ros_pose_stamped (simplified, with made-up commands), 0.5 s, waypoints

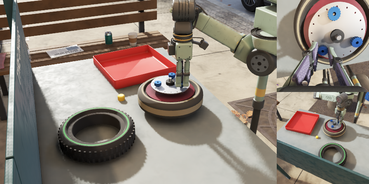R 594 34 1015, 0 0 -100, -26 -97 0, 23. Camera 1036 962 1547, -25 -83 -49, -95 31 -4
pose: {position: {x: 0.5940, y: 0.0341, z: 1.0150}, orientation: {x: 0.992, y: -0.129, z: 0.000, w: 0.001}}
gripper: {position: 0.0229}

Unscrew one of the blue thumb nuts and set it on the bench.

pose: {position: {x: 0.5940, y: 0.0344, z: 1.0174}, orientation: {x: 0.918, y: 0.398, z: 0.001, w: -0.001}}
gripper: {position: 0.0155}
